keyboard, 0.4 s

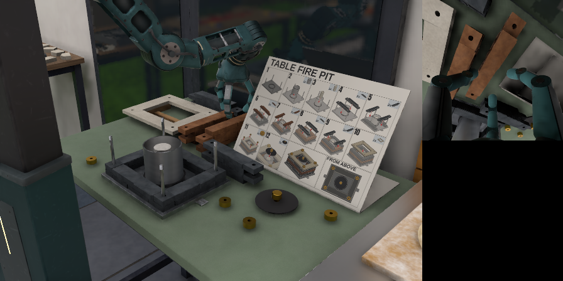R 58 494 1238, 0 100 0, 67 0 -74, 62, tips 0 -39 153, 34 20 153, -34 20 152. Base. Camera 603, -1 44 90, 100 2 0

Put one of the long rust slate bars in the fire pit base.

> f21 w1 e1
